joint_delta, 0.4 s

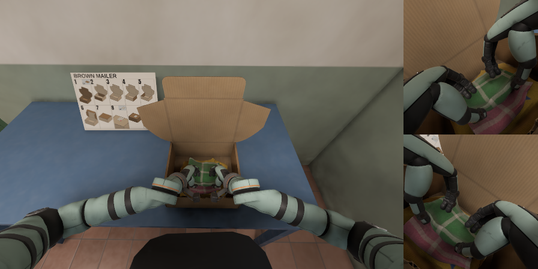R joints 18 35 -57 118 19 -72 94, 358 -54 96, 7 32 -94, 99 8 10, 30, tips 13 18 105, 18 61 105, 3 61 105. L joints 28 32 -66 114 20 -72 100, 361 9 96, 5 -32 -94, -98 16 -11, 30, tips 13 -18 105, 18 -60 105, 3 -60 105. Torso joints 374. Base. Head -2 49. Camera 81 -2 701, 64 -2 -77, -3 -100 0

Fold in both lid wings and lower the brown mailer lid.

R491504511553553433511501t500500500i500500500m500500500 L502509503553556436521501t500500500i500500500m500500500 B500500500 E500499
